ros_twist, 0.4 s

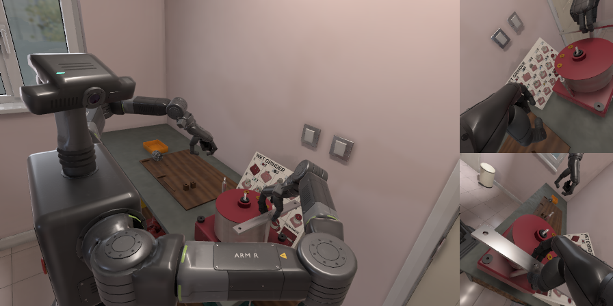R 491 -116 277, 0 -2 -100, 1 100 -2, 26, tips 16 26 124, 24 67 125, 6 67 125, -10 43 56, -22 42 51. L 462 260 334, 0 0 -100, -88 48 0, 16, tips 17 -25 107, 17 -69 108, 6 -44 74, -10 -40 66, -22 -39 59. Base. Camera -61 -550 812, 58 70 -43, 79 -60 8

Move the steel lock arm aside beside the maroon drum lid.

right_twist: {linear: {x: 0.000, y: 0.000, z: -0.018}, angular: {x: 0.00, y: 0.00, z: -0.02}}
right_gripper: {position: 0.027}
right_thumb: {thumb_x: -0.006, thumb_y: -0.071, thumb_z: 0.025}
right_index: {index_x: 0.006, index_y: 0.038, index_z: 0.011}
right_middle: {middle_x: 0.002, middle_y: 0.035, middle_z: 0.013}
right_ring: {ring_x: 0.000, ring_y: 0.000, ring_z: 0.000}
right_little: {little_x: 0.000, little_y: 0.000, little_z: 0.000}
left_twist: {linear: {x: 0.000, y: 0.000, z: 0.000}, angular: {x: 0.00, y: 0.00, z: 0.00}}
left_gripper: {position: 0.016}
left_thumb: {thumb_x: 0.000, thumb_y: 0.000, thumb_z: 0.000}
left_index: {index_x: 0.000, index_y: 0.000, index_z: 0.000}
left_middle: {middle_x: 0.000, middle_y: 0.000, middle_z: 0.000}
left_ring: {ring_x: 0.000, ring_y: 0.000, ring_z: 0.000}
left_little: {little_x: 0.000, little_y: 0.000, little_z: 0.000}
cmd_vel: {linear: {x: 0.000, y: 0.000}, angular: {z: 0.000}}
